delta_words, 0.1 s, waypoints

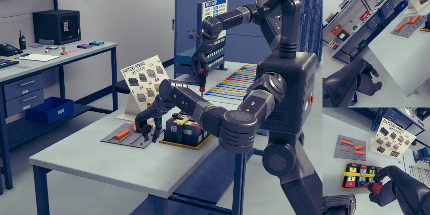R 182 484 1931, 18 95 -26, -54 31 78, 37, tips 15 21 124, 24 73 125, 6 73 125, -10 43 55, -22 42 51. L -36 591 1451, 0 100 0, 81 0 -58, 6, tips 16 -32 124, 16 -62 126, 6 -43 74, -10 -40 66, -22 -39 59. Base. Camera 792, 0 31 95, 100 0 0

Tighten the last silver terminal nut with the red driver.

R down 1 near 1 ccw 30 open 1t500500500i500500500m500500500r500498504l500498503 L right 0 tipaway 0 close 1t500500500i500500500m500500500r500500500l500500499 B500500500
